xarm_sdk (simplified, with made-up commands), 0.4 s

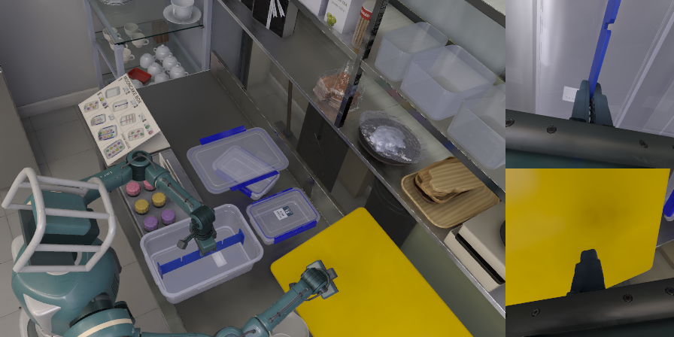R 758 -275 153, 62 17 -76, 0 97 22, 0. L 449 31 82, 1 -1 -100, 1 100 -1, 4. Base. Camera 55 -693 1508, 40 52 -76, 86 -49 11
right.set_servo_cartesian([758.1, -275.5, 152.5, 163.6, 37.2, 169.8])
right.set_gripper_position(0)
left.set_servo_cartesian([448.6, 30.5, 82.2, -179.3, 0.4, 179.7])
left.set_gripper_position(29)
base.move(0.0, 0.0, 0.0)

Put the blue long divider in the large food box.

right.set_servo_cartesian([758.2, -275.5, 152.4, 163.6, 37.2, 169.8])
left.set_servo_cartesian([448.7, 30.6, 46.2, -179.3, 0.4, 179.6])
left.set_gripper_position(0)
base.move(0.1, 0.2, 0.0)
